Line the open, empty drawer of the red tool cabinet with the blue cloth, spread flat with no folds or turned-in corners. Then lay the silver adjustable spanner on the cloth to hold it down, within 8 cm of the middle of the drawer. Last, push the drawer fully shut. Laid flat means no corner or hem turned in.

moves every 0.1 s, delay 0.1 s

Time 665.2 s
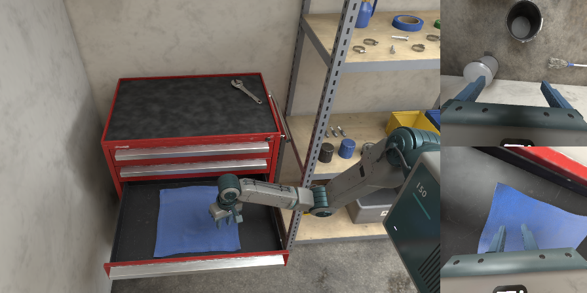C542 R499758430488599500412490453030e589734442 L470731273500600500508500400110e554710280

R474447541499509511500
R473447541499508511500
R474447541499508511500
R474446541499508511500
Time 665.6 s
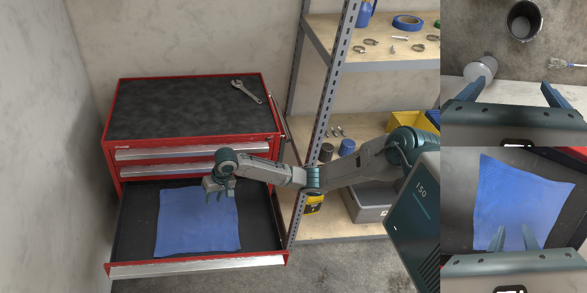C542 R489740444476597500410478463033e583724457 L470731273500600500508500400110e554710280

R474446541500508511500
R474446541500508511500
R474446540500508511500
R474446540499509511503
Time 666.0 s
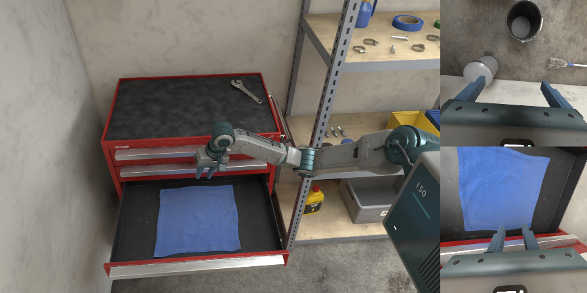C542 R480722459464593502410466472033e578713468 L470731273500600500508500400110e554710280

R474446541499509511500
R474446541499509512500
R474446541500508512500
R474445541500508512500
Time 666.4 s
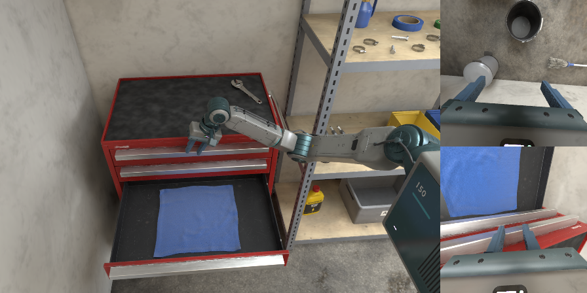C542 R471705473453588506413454481036e573702474 L470731273500600500508500400110e554710280

R474445541500508511500
R474445541500508511500
R474446541500509511500
R475446541500509511500
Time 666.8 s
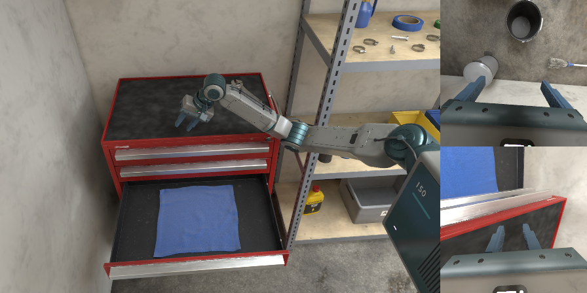C542 R461686488443581510418443490036e566692476 L470731273500600500508500400110e554710280

R477447541499509512500
R481451541500508511503
R491460540500505508500
R503472540500502503500
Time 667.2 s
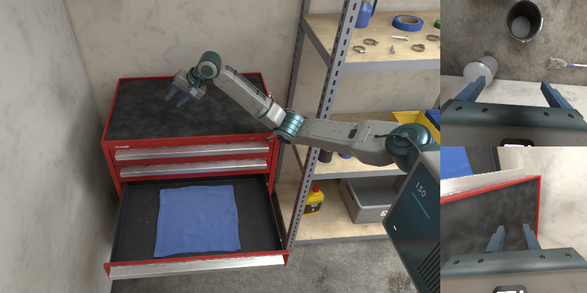C542 R453669502434574515425433498036e560682477 L470731273500600500508500400110e554710280

R519489539501497495500
R532502538501492488503
R543513538501489484500
R550519537501488482500
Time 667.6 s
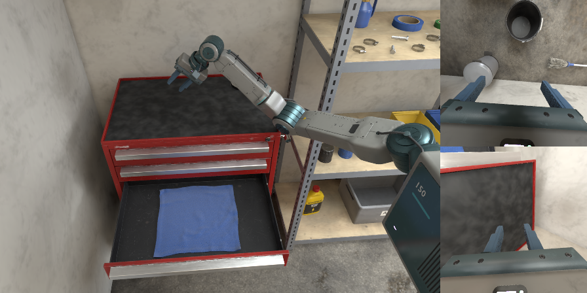C542 R459666516439578513421439494040e563675483 L470731273500600500508500400110e554710280

R554523537501488481500
R555523537501488481500
R555523538501487481500
R555522538501487481503
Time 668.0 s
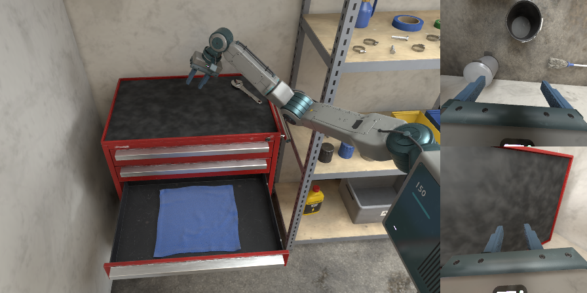C542 R477674529456589506412457482040e571671490 L471731273500600500508500400110e554710280

R556522538501487481500
R556522537501488481504
R556522538501488481500
R556522538501488481503
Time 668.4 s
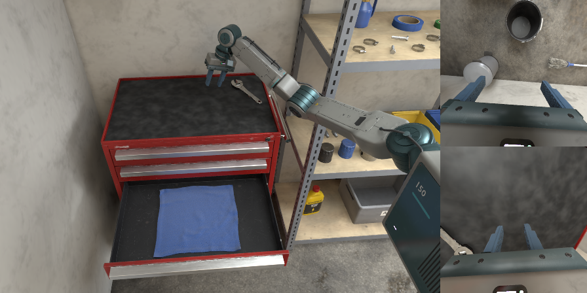C542 R496683542476597501408478467044e576668494 L470731273500600500508500400110e554710280

R555521538501488481500
R556521538501488481500
R556521538501488481500
R553520536501488482500
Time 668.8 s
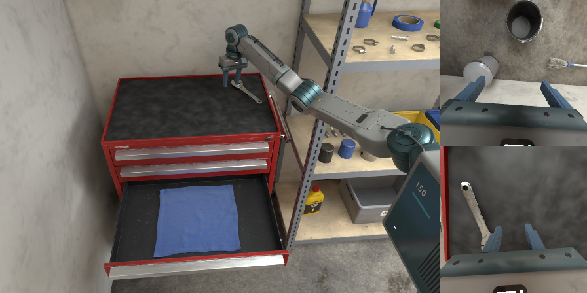C542 R514691556498600500411498454045e576663495 L470731273500600500508500400110e554710280

R538513525501491487500
hold
hold
hold
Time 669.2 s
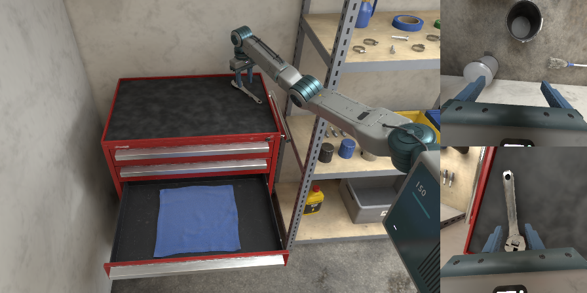C542 R526696565511599500417510445045e575660495 L470731273500600500508500400110e554710280

R501498498
hold
hold
hold
R502498497
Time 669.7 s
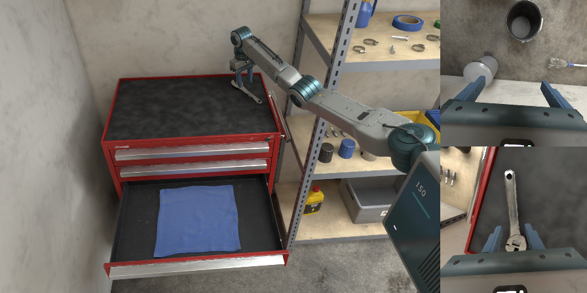C542 R526696565512599501417510446045e575660495 L470731273500600500508500400110e554710280

hold
R503498498
hold
hold
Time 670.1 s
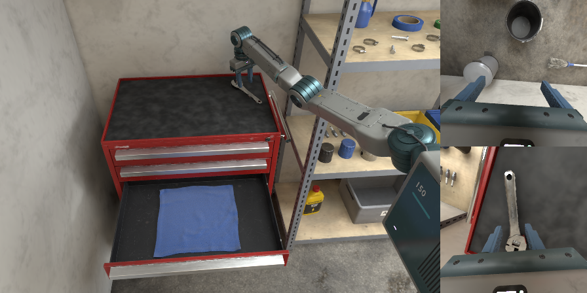C542 R526696565512599501417510446045e575661495 L470731273500600500508500400110e554710280

hold
R503509499
R504520500
R505527500500499500500
R504525500
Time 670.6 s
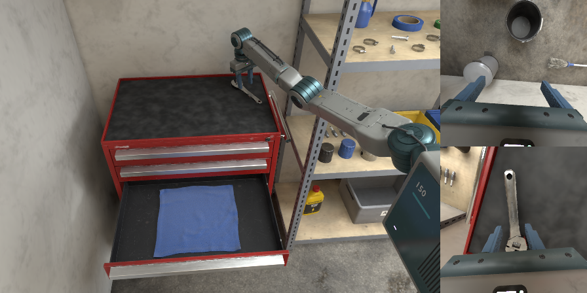C542 R526700565512599501417511446045e577663495 L470731273500600500508500400110e554710280

R503515499
R502506498
hold
R501500497500500500460
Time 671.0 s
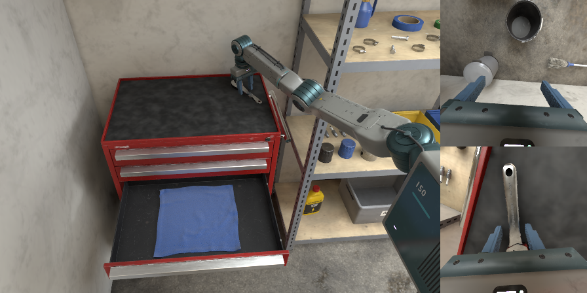C542 R527705565512599501417510445045e578665495 L471731273500600500508500400110e554710280

R501500498500500500460
R502500498500500500460
hold
R502499498500500500472
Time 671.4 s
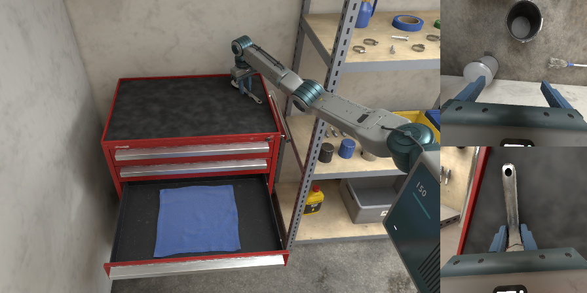C542 R527705565511599501417510445022e578665495 L470731273500600500508500400110e554710280

hold
hold
hold
R496486497
R490475494
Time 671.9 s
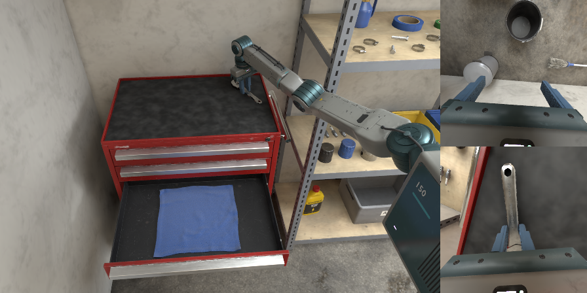C542 R527705565512599501417510445022e578665495 L470731273500600500508500400110e554710280

R481469483500500502500
R475472468499499504500
R471480453498498506500
R469488443497498508500
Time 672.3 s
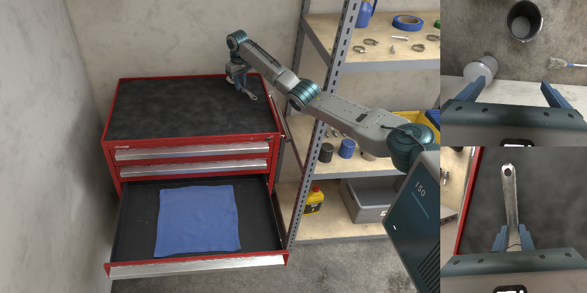C542 R518696557508600501417507444022e575665494 L470731273500600500508500400110e554710280

R467492438497498508500
R466493435496498508500
R465493434496497509500
R464493434496497509500
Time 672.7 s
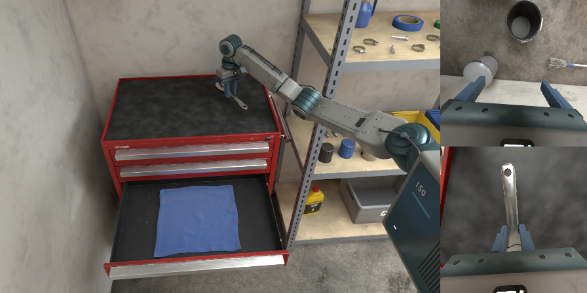C542 R506695536499600497419498442022e578674493 L470731273500600500508500400110e554710280

R465493435496497509500
R465492436496498509500
R465492436496498509500
R464492436497498509500
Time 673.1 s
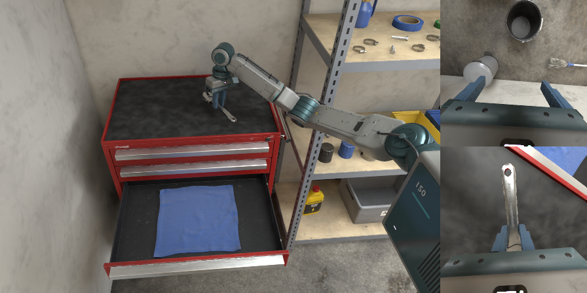C542 R493693515489599493421487440022e575680489 L470731273500600500508500400110e554710280

R464492435497497509500
R464492435497497509500
R465491436497497509500
R465491437497498509500
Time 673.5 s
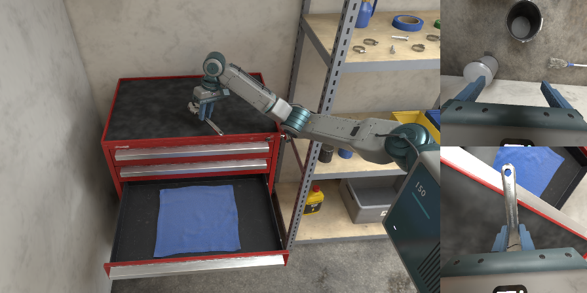C542 R480691493479597490425477438022e567686481 L470731273500600500508500400110e554710280

R465491437496498509500
R465492436496498509500
R465491436497497508500
R465492436497497508500
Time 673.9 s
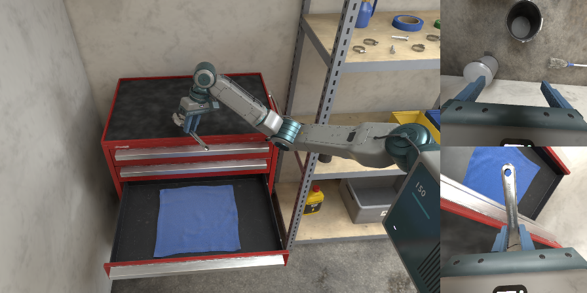C542 R468689472470594485429468437022e557691468 L470731273500600500508500400110e554710280

R465491436497497509500
R465491437497498509500
R466491437497498509500
R466491437497498509500
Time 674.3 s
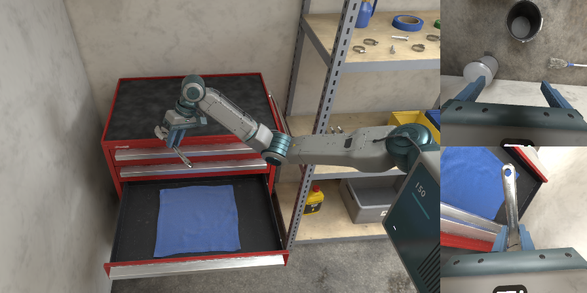C542 R455687450462590481435459437022e547694453 L470731273500600500508500400110e554710280

R468494439497497509500
R470497443497498508500
R480508456499500504500
R492520470500502499500
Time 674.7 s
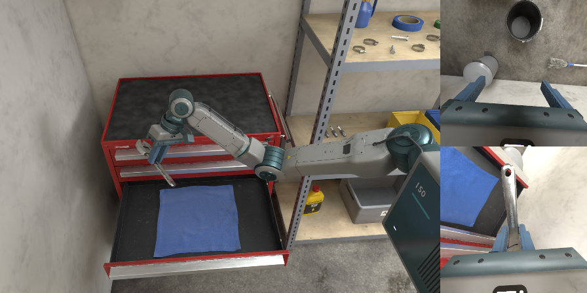C542 R444687431455586477440452437022e541695439 L470731273500600500508500400110e554710280

R508535489502505493500
R519548504503507488500
R527557514504508485500
R530561518504508484500
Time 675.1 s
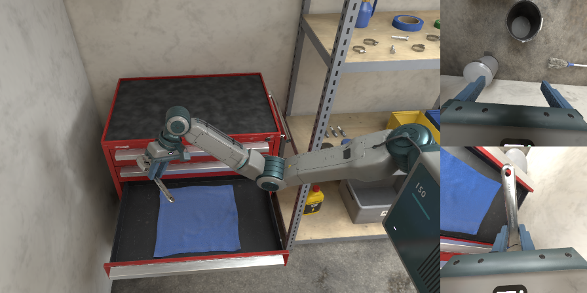C542 R448703430463591483430461440022e544702436 L470731273500600500508500400110e554710280

R531562519504508484500
R532561520504508484500
R532561519504509484500
R532561519505509484500
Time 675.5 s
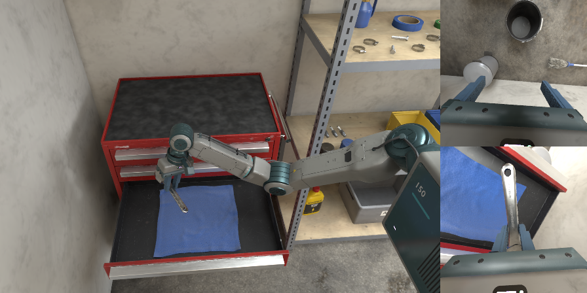C542 R458725436480598490419478446022e551710438 L470731273500600500508500400110e554710280

R532561519505509484500
R532560519505508484500
R531560518504508484500
R530559517504508484500
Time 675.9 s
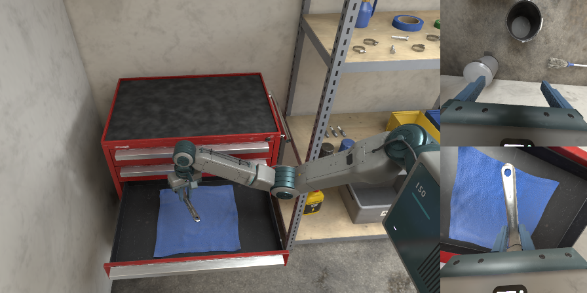C542 R469747443499600496411497454022e557716438 L470731273500600500508500400110e554710280

R524557513503507487500
R518554509503505492500
R510551505502502496500
R506547502
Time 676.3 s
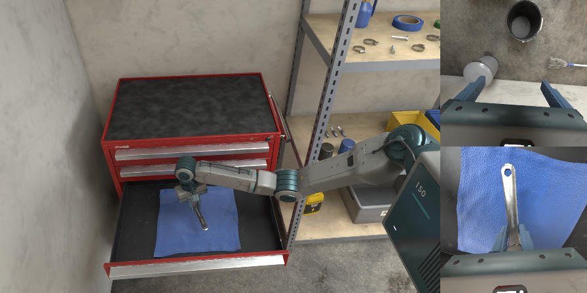C542 R475767447511599499409510460022e559719437 L470731273500600500508500400110e554710280

R502535500
R501524499
R501511499
hold
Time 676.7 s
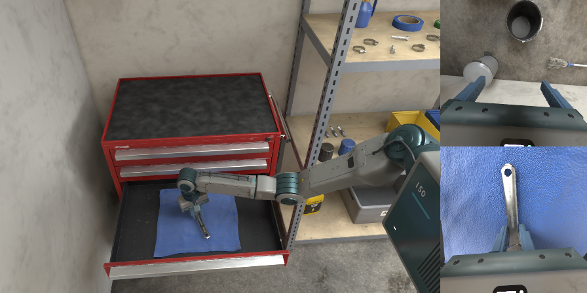C542 R476778447512599499409511460022e559719435 L470731273500600500508500400110e554710280

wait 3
R501499500500500500510
R501499500500500500509
hold
hold
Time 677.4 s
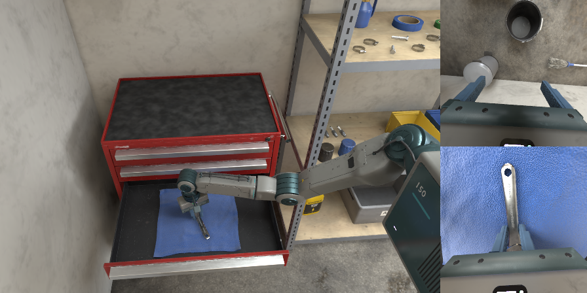C542 R476778447511599499409510460022e559719435 L470731273500600500508500400110e554710280

hold
hold
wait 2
R501481499500500500507
R501465498500501500509
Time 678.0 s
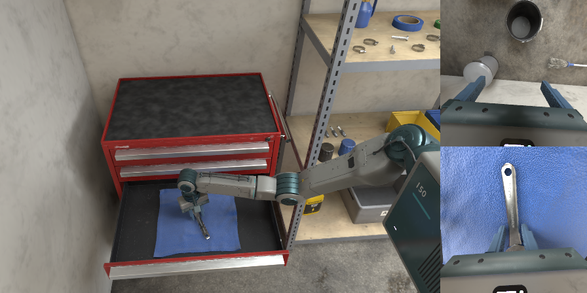C542 R476777447512599499409510460031e560719435 L470731273500600500508500400110e554710280

R500455492
R499458483499502500503
R497468466498504501500
R495477451497506501488
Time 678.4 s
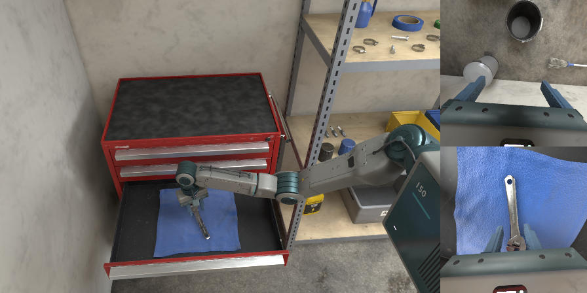C542 R475763442511599498408509462040e559719435 L471731273500600500508500400110e554710280

R494484439497507501500
R494486436497508501494
R494487435497508502500
R494487435496508502494
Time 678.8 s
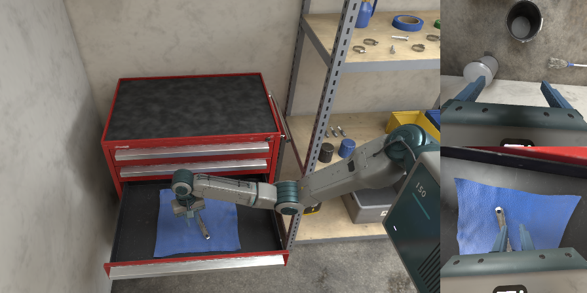C542 R473759421509599494405507470022e557721423 L470731273500600500508500400110e554710280

R494487435496508502500
R494487435496508502494
R494487435496508502500
R493487435496508502497
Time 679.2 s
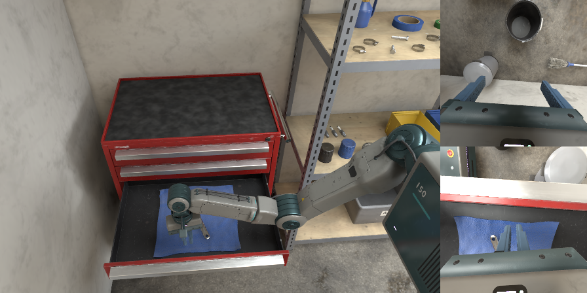C542 R470755399506599489402503479010e555721409 L470731273500600500508500400110e554710280

R493487436496508502500
R493489437497508502495
R495497444497507501500
R496508453497506501500
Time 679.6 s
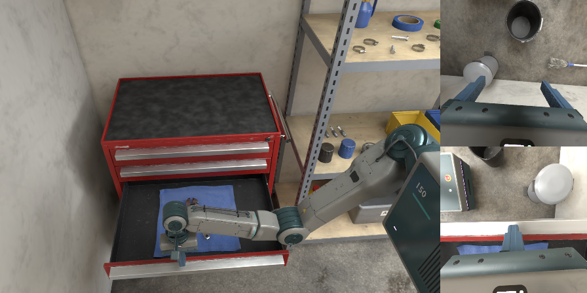C542 R467752378503599485401501488000e554719395 L470731273500600500508500400110e554710280

R498528470
R499542485
R500536496
R501519500
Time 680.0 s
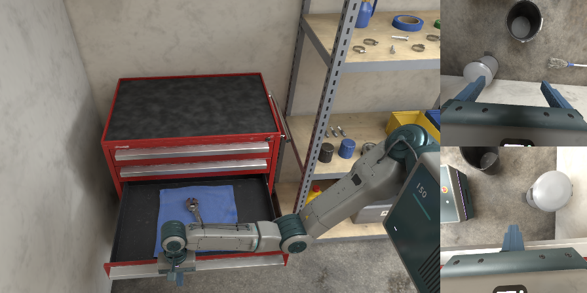C542 R467763370502598483400501492000e555720391 L470731273500600500508500400110e554710280

hold
hold
hold
hold
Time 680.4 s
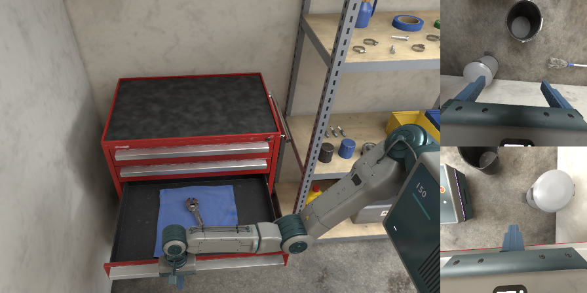C542 R467765370502598483400500491000e555720391 L471731273500600500508500400110e554710280

hold
hold
R500499502
hold
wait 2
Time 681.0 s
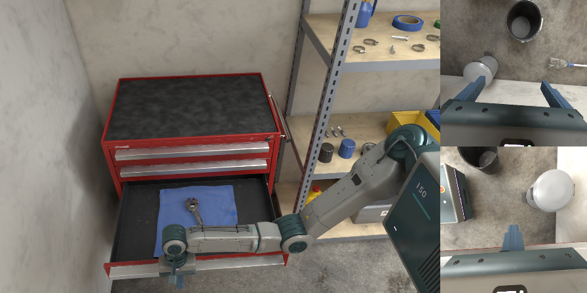C542 R466765370502598483400500492000e555720391 L470731273500600500508500400110e554710280

R500499511
R499499522
R498499532501500500500
R498499537503500501500
R497500547509500501500
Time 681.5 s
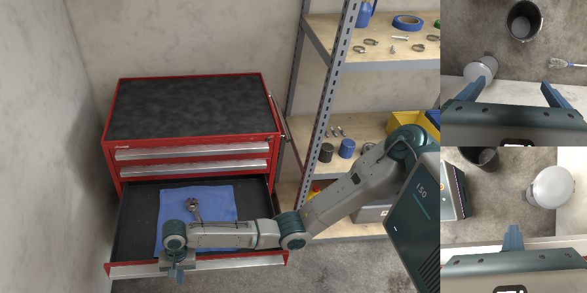C542 R466765377502599483400500491000e555720397 L470731273500600500508500400110e554710280

R496501561516501502500
R495502569520501502500
R495502572521500502500
R495502571522500501500
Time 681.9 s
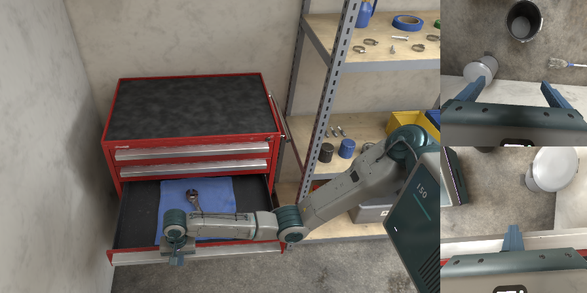C542 R464765396499600500400500492000e555721403 L471731273500600500508500400110e554710280

R495502571522500501500
R495501570522500502500
R495501570521500502500
R495500569521500502500
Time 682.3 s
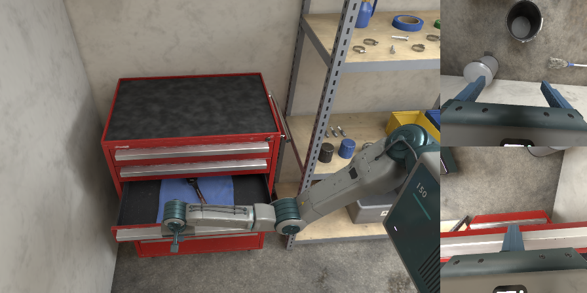C542 R462766420498597526400500492000e554720410 L470731273500600500508500400110e554710280

R495500569521500502500
R495499568522500502500
R495499567521500502500
R495498561519500502500
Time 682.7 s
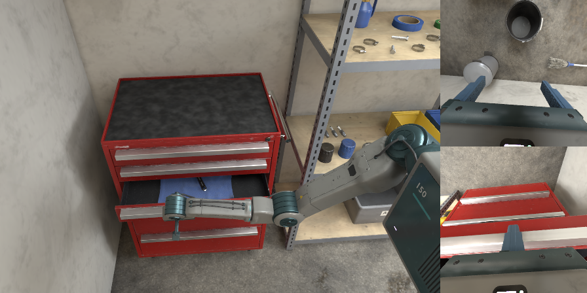C542 R460767444496587549400500492000e553719416 L470731273500600500508500400110e554710280

R496498554516500502500
R497497542512500502500
R498498532508500501500
R499498524506500501500
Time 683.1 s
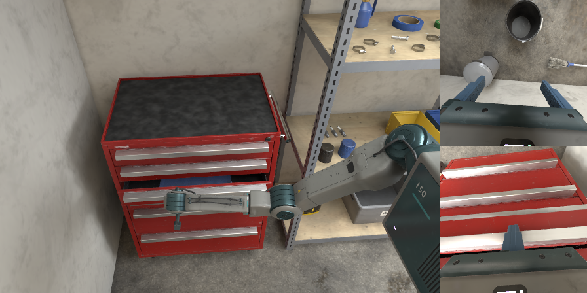C542 R459767462495576564400500492000e552717421 L470731273500600500508500400110e554710280

R500498522505500500500
R500498522505500500500
R500498522504500500500
R500498516503500501500
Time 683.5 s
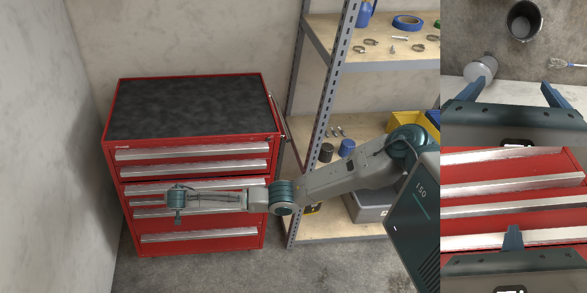C542 R458767470495572569400500492000e551715424 L470731273500600500508500400110e554710280

hold
hold
hold
hold
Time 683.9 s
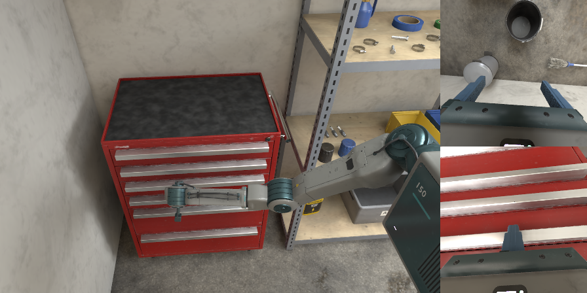C542 R458767472494571570400500492000e551715424 L471731273500600500508500400110e554710280

hold
R501498502
R501498503
R501498504
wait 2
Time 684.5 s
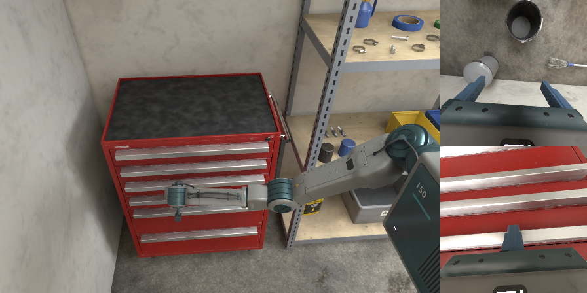C542 R458767472494571570400500492000e551715424 L471731273500600500508500400110e554710280

hold
R502492486501500500518
R503485469501500500540
R505474451500500500540
R506464445500500500540
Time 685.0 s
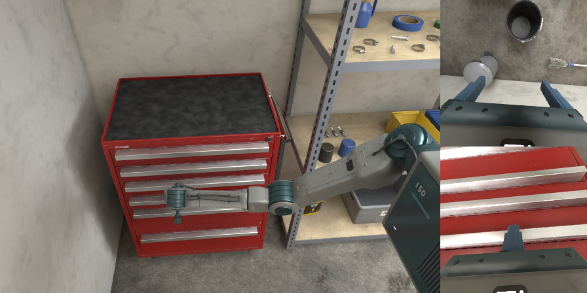C542 R459763465494571570400500492019e552717420 L470731274500600500508500400110e554710280

R506459444500500500540
R506459448500500500540
R505471464500500500540 L501499500
R503485482500500500531
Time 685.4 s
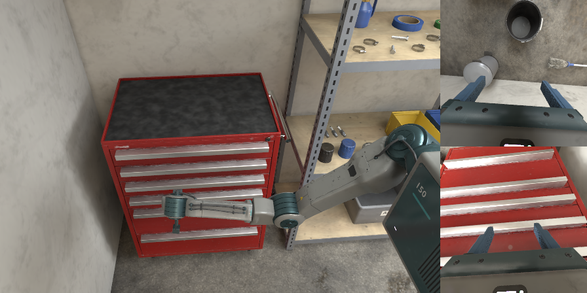C542 R460750447494571570400499492099e554720411 L471731273500600500508500400110e554710280

hold
hold
hold
hold
